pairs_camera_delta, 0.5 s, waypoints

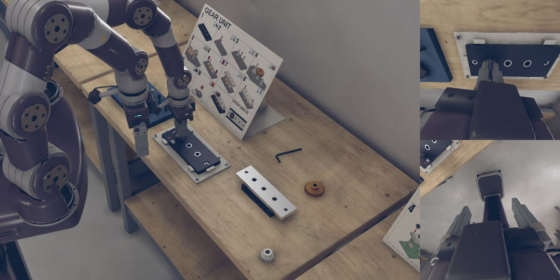R -174 -7 1353, 0 73 68, 28 66 -70, 94. L -93 -29 1791, 0 73 69, 43 62 -66, 11. Base. Camera 1256, 0 -73 -68

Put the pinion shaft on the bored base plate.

R: position x=+1 y=-1 z=+1 rotation rx=-0.1 ry=+0.0 rz=+0.0 | L: position x=+0 y=+2 z=+2 rotation rx=-0.2 ry=-0.1 rz=+0.1 grip=+15 | base forward=+0 left=+0 turn_left=+0.0
